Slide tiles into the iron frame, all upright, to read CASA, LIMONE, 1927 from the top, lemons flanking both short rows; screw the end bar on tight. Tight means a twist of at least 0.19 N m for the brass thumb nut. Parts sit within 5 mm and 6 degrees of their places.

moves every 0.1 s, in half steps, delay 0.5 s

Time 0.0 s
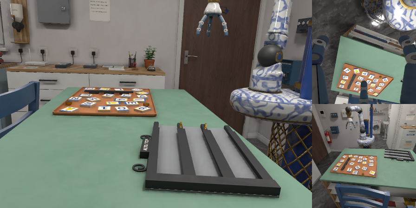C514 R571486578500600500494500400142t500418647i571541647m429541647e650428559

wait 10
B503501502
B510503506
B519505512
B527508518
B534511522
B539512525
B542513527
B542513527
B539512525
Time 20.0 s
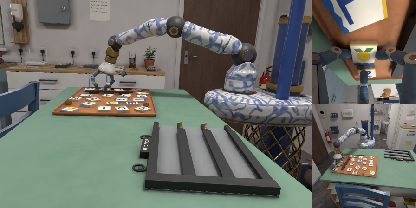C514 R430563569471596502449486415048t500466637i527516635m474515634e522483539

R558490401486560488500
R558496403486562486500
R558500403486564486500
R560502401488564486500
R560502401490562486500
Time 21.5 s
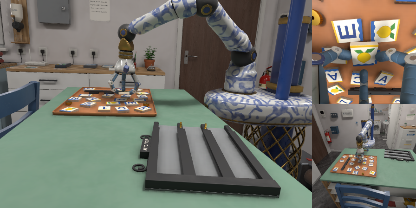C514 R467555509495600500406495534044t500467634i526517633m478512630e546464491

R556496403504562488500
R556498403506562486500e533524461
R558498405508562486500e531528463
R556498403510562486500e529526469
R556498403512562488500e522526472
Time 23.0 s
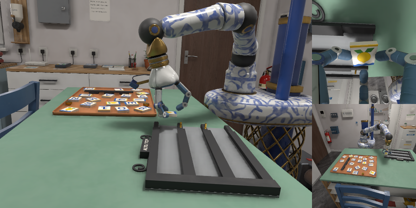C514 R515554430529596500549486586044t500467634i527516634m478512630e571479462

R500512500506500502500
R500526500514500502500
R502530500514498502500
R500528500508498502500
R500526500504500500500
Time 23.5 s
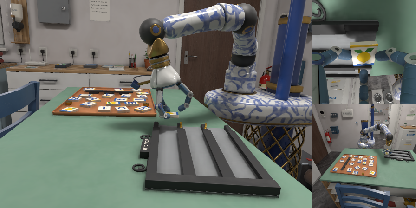C514 R516554429529596499551485585044t500467634i527516634m478512630e571479462

R500522500502500500500
R500518500
R502510500t500503499i498496498
R500504500t500501500i499499499
R500502500498500500500t500499501i500501501
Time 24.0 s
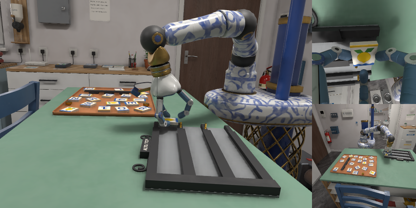C514 R516559429528596507550479584044t500467634i527516634m478512630e570485460

R500498500492500502500t500498502i501501502m499501500
R500494500486502504500t500497502i502501503m498501500
R502492500480502506500t500497503i502501504m497502500
R502488502474500508500t500495505i505503507m493504506e526458506
R502488504470500507500t500497504i506503508m491505510e526456510
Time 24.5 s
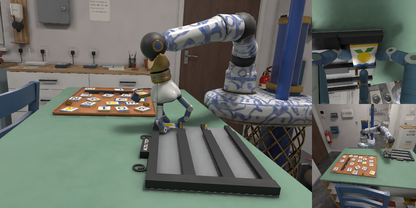C514 R516564429527596508550478584044t500467634i528516634m478512630e570487459

R502490500470502507500i505502505m492505509e520460512
R500494482482502506500i502500500m495503505
R499500458t500499501i501499499
R495502436t500500499
R493500424i500498499
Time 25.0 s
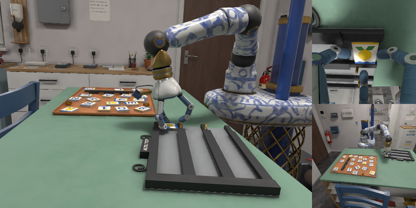C514 R516562428523597493551494586052t500463638i531519638m475514631e575479460

R495498430t500500499
R495498446t500499501
R499498470498500500500i499499500
R498500490
hold
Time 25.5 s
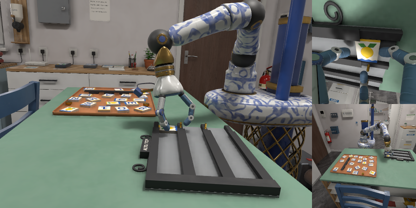C514 R515561420520596479552508585062t500461641i535521641m467519640e576477461

hold
R500484500t500502498m501500498
R500468504500498500500t500505499i495497499m505497499
R494460524500492502500t500511497i487493496m512493496e506480506
R483462548502484504500t500515495i480489492m518490493
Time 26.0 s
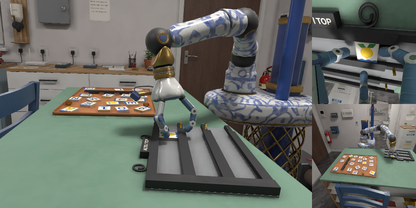C514 R515561408520596480552507585062t500461641i534520641m467519640e572483460

R473478574504476508500t500498500i501501500m499500500
R466496595506468510500t500499499i499499498m501500499
R464500605506462510500t500493499i510506499m490506500e492480512
R462502607508462508500t500495500i508505501m492505502
R462504607508464508500
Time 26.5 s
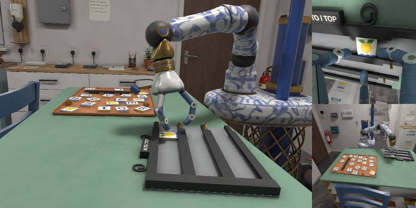C514 R514555410520596480549508587052t500466640i530517640m471517639e572480461

R462504607508464508500
R464502605508462506500e480490516
R462502605510462506500t500499500e478494516
R462502605510462506500e476494518
R462502607510462504500
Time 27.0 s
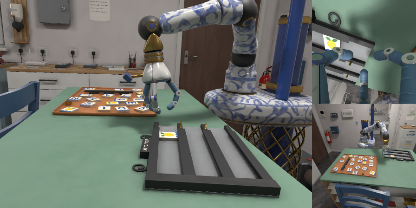C514 R505553435516598489521508597048t500467637i527516636m473516636e571473465

R462502607510464502500
R462500605510464502500
R464500607510462502500
R464500605510462502500e470500523
R462498605510464500500e466504525
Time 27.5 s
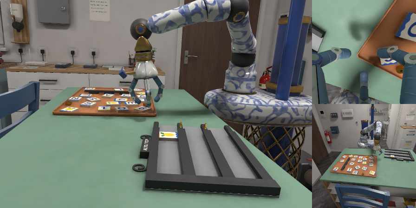C514 R495553462512599499489502599057t500464639i532519639m468518639e565469470

R462498603510464500500e465502529
R462498603510464500500
R464496603512464498500
R462498605512464496500
R464502599512466496500
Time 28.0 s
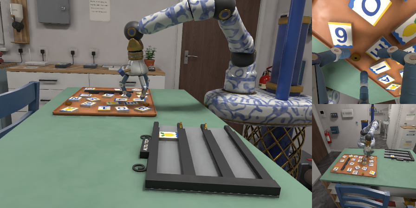C514 R483554495508599512452493587058t500463638i532519639m468518639e556468478

R470512583510470498500
R479522560508480498500e474520518
R489518530504490500500e486516504
hold
hold
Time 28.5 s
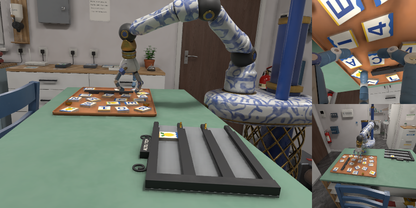C514 R473553521504597522427487567058t500463638i532519639m468518639e545468488

R500500500
hold
hold
hold
hold
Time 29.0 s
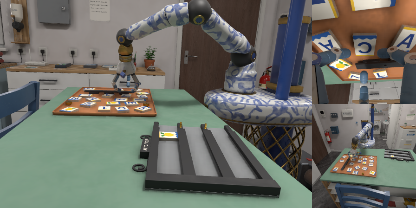C514 R467557537501596529415485551058t500463638i532519639m468518639e539471492

R502500502
hold
R500500500
hold
R498500500506500498500
R496502502518498498500
R494510502520498500500
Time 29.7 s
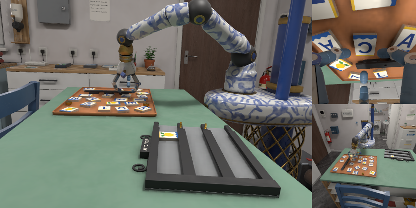C514 R467557538501596529415485551058t500463638i532519639m468518639e540471492

R498520498510500500500
R500524500
R500526502
R500520502t500504496i496497494m504498494
R500510502t500506494
R500508502i496497495
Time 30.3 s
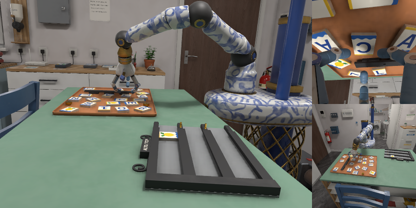C514 R467558538501592538415481549058t500463638i532519639m468518639e539475489

R500506502t500500501i501500501m503498498
R502504502t500499504i497498500m502499500
Rt500501504i495496499m504498500
R500500502
R500492502t500503498i493495495m504497497
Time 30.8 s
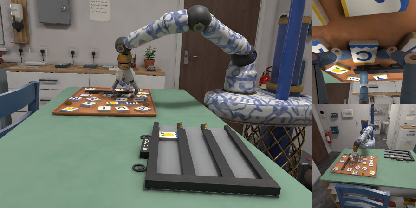C514 R467563538501592539415481549053t500465636i530517636m471517636e538478488

R504474490500494500500t500504496i494495496
R513454466498486498500t500505495
R525454436494476498500t500505497i497494498
R534474411492464496500e561452469
R540490397492456496500e565458467
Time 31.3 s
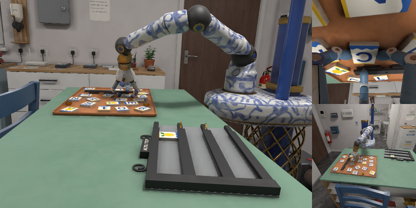C514 R467563538501592539415481549047t500467636i528517634m476515633e538478488

R542498391492456496500e564460473
R542500393492456496500e560464479
R540500393492454498500e558468481
R542500391494454500500
R542500393496456500500
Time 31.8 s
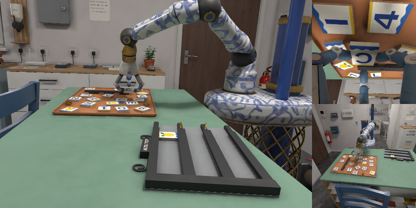C514 R472555525496594535407484533044t500467634i526517633m478512630e548468484

R542500393496456500500
R542500391498454502500
R542500391498454502500i497493498
R540498393498454504500e544494487
R540498395500456506500
